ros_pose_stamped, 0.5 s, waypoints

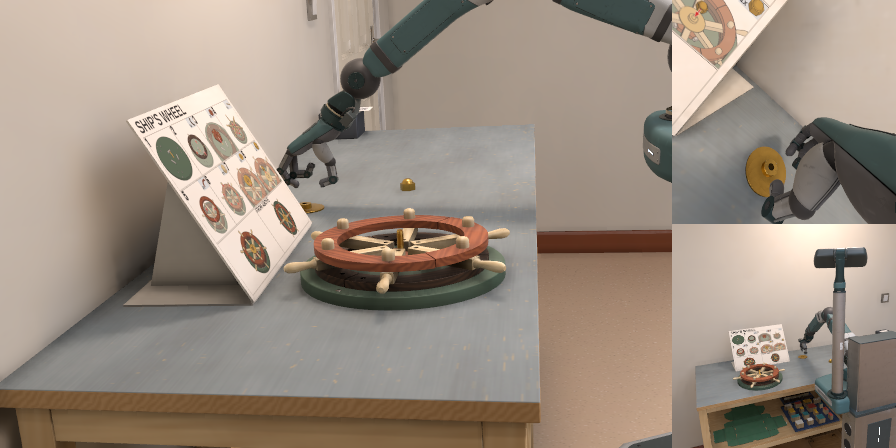R 775 -11 40, -1 0 -100, 100 -4 -1, 25, tips 16 19 107, 16 74 108, 6 44 75. Base. Camera 341 1669 417, 22 -94 -25, -98 -21 -7
pose: {position: {x: 0.7746, y: -0.0110, z: 0.0399}, orientation: {x: -0.720, y: -0.693, z: 0.002, w: 0.003}}
gripper: {position: 0.0249}
thumb: {thumb_x: 0.0161, thumb_y: 0.0189, thumb_z: 0.1069}
index: {index_x: 0.0164, index_y: 0.0741, index_z: 0.1077}
middle: {middle_x: 0.0061, middle_y: 0.0436, middle_z: 0.0748}
base: {forward: 0.0000, left: 0.0000, turn_left: 0.000}

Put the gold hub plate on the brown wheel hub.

pose: {position: {x: 0.7896, y: -0.0106, z: 0.0401}, orientation: {x: -0.720, y: -0.694, z: -0.001, w: 0.001}}
gripper: {position: 0.0251}
index: {index_x: 0.0162, index_y: 0.0742, index_z: 0.1077}
middle: {middle_x: 0.0061, middle_y: 0.0435, middle_z: 0.0748}
